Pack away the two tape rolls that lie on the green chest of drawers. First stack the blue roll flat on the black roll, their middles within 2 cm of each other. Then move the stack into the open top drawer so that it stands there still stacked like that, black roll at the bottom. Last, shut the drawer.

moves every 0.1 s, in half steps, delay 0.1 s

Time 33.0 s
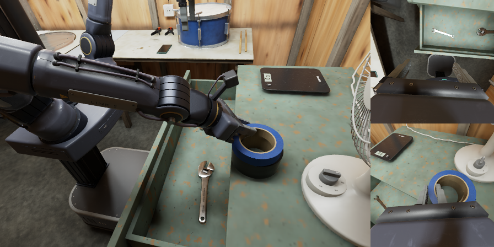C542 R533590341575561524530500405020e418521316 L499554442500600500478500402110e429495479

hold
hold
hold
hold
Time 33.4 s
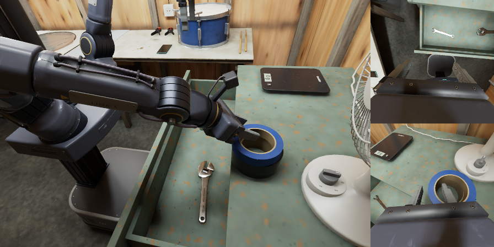C542 R533590341575561524530500405052e419521316 L499554442500600500478500402110e429495479

hold
R498500501499500503500
R498506501496500512500
R499512503491500524500
R499514503489500531500
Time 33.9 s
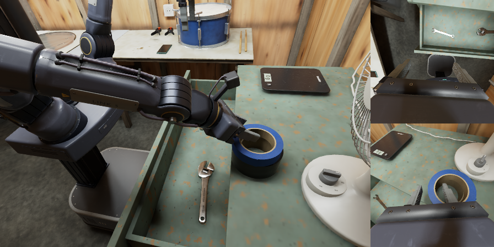C542 R533591341573564523530500405052e420520318 L498554442500600500478500402110e429495479

R498514501490500533500
R497514499490500533500
R496514501489500531500
R496514501489500531500
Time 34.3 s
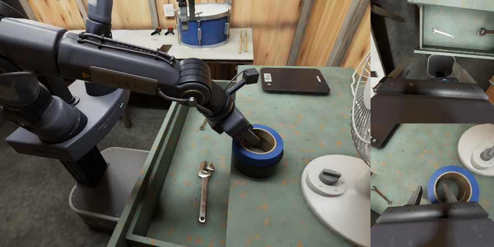C542 R533594341556581518530500405052e427519326 L499554442500600500478500402110e429495479

R496514501491500530500
R496514499489500531500
R496512499489500531500
R496512501490500533500
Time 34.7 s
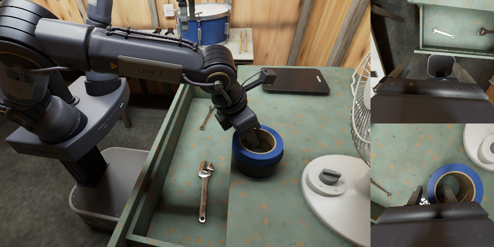C542 R533597341536593511530500405052e435524333 L499554442500600500478500402110e429495479

R496512499491500530500
R494506502494500519500
hold
hold
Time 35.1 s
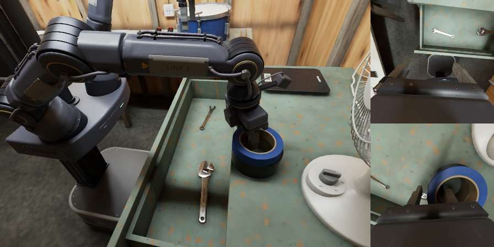C542 R532600341517598505530500405052e444532340 L499554442500600500478500402110e429495479

hold
R498500501500500500460
R498500501500500500460
R498498501500500500460
hold
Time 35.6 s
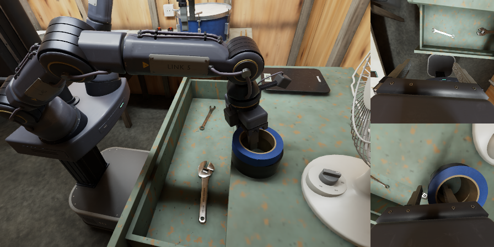C542 R532600341517598505530500405044e444532341 L499554442500600500478500402110e429495479

R498498501500500500464
R498500501
R498496501
R497478503
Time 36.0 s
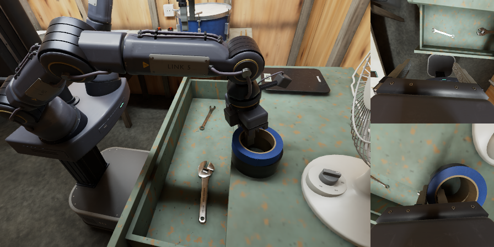C542 R532599341517598505530500405021e445532341 L499554442500600500478500402110e429495479

R494460508500502500500
R489456523499514498500
R481466538499526498500
R475480552499532498500
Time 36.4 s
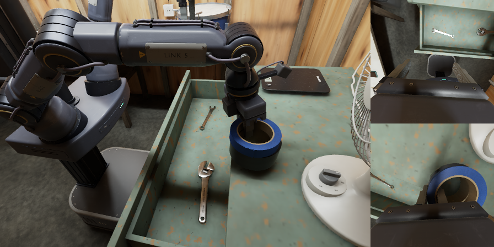C542 R531593344517598504523500403021e443529342 L499554442500600500478500402110e429495479

R475490557498534501500
R472496562498536501500
R471498560498536501500e486474528
R469496561499538498500
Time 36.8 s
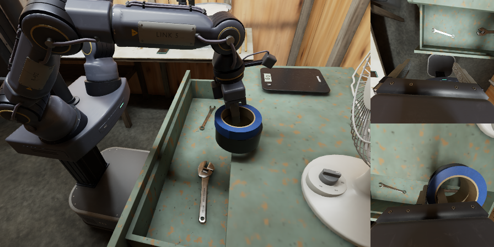C542 R526592356517598500498500400021e439521348 L499554442500600500478500402110e429495479

R471496560500538500500
R472496562500538500500
R471498560500536500500
R471500558498536501500
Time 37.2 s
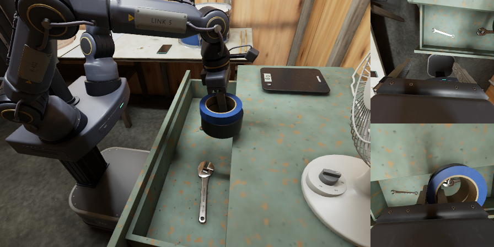C542 R520592369517598495470500404021e436515355 L499554442500600500478500402110e429495479

R473504551498536501500
R476512548500538500500
R480520540500536500500
R482534535498524501500
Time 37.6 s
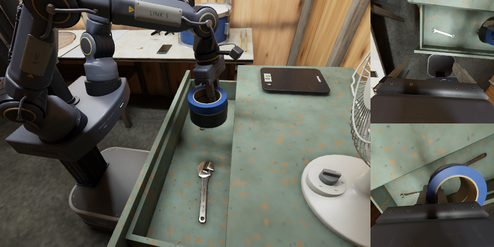C542 R515594380515598491446501416021e435512363 L499554442500600500478500402110e429495479

R485552530498510501500
R488578521
R493596511
R495602504
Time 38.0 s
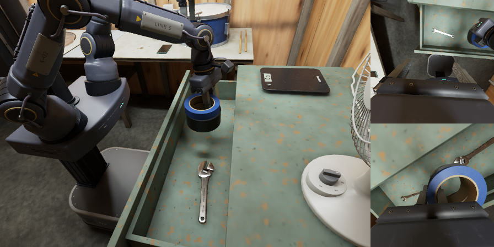C542 R513608386514598489439500420021e437515369 L499554442500600500478500402110e429495479

R496594501
R497572499
R497546499
R497520499
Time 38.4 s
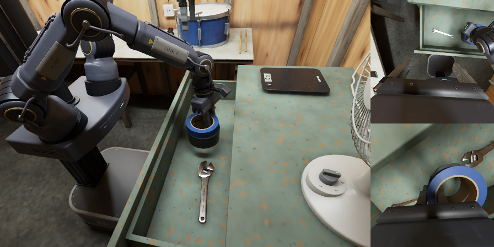C542 R513627386514598489440500420021e444523371 L499554442500600500478500402110e429495479

hold
R497496499
R497496499500502500500
hold
hold
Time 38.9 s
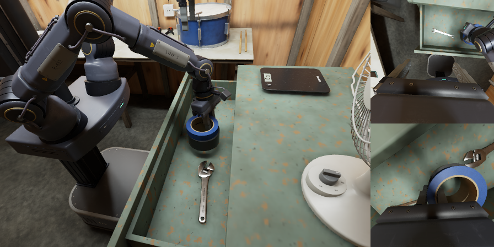C542 R513629386514598489439500421021e445524372 L499554442500600500478500402110e429495479

R498512501
R498530501
R497538499
R497534499
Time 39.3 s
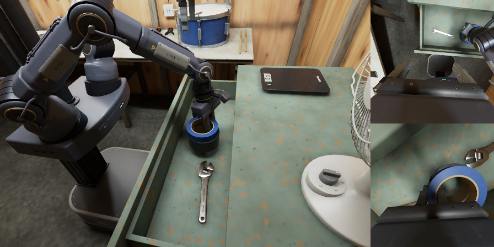C542 R513632386514598489439500421021e446526372 L499554442500600500478500402110e429495479

R497528499
R497522499500500500532
R497510499
hold
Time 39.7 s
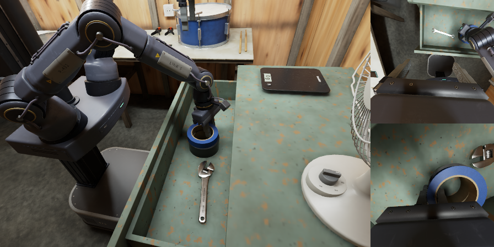C542 R513639386514598490439500421021e448530373 L499554442500600500478500402110e429495479

hold
hold
R498500501
R498496501
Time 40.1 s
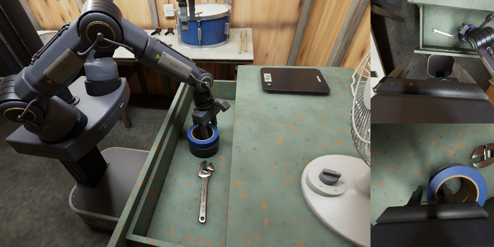C542 R513639386514598489439500421053e448530373 L499554442500600500478500402110e429495479

R498476501
R497452499
R497424499
R498408501
